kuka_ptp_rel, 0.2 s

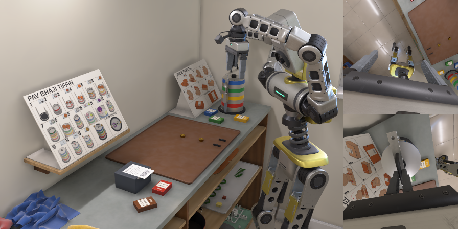R joints 52 139 -67 76 118 -92 87, 35 -683 301, 0 -1 -100, -60 80 -1, 9. L joints 158 13 -130 67 -26 106 -141, 390 110 507, 0 0 -100, 0 -100 0, 110. Torso joints 478. Base. Camera 1001 1452 928, -24 -89 -38, -97 26 0

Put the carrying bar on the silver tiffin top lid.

R: PTP_REL {A1 0.06, A2 0.02, A3 -0.13, A4 0.24, A5 -0.11, A6 0.21, A7 0.12}
R: GRIP(0.0)
